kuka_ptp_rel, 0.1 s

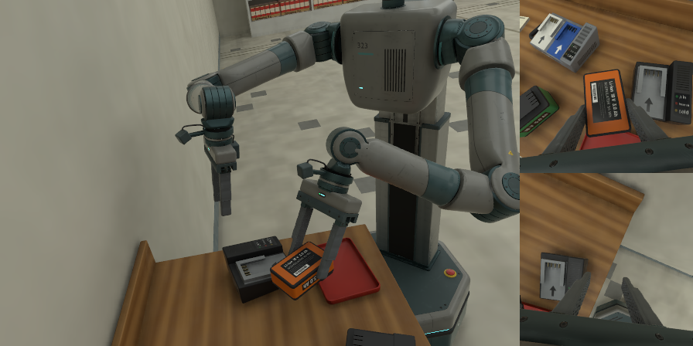R joints 82 26 -72 88 71 -103 -93, 707 -155 156, 15 -8 -99, -50 -87 -1, 62. L joints 55 22 -47 103 -143 97 40, 729 110 103, 52 -11 -85, -21 -98 0, 75. Torso joints 732. Camera 1195 489 684, -61 -61 -50, -63 76 -16

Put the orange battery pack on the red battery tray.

L: PTP_REL {A1 1.07, A2 0.16, A3 -2.73, A4 0.94, A5 -0.61, A6 1.58, A7 6.06}
L: GRIP(64.5)
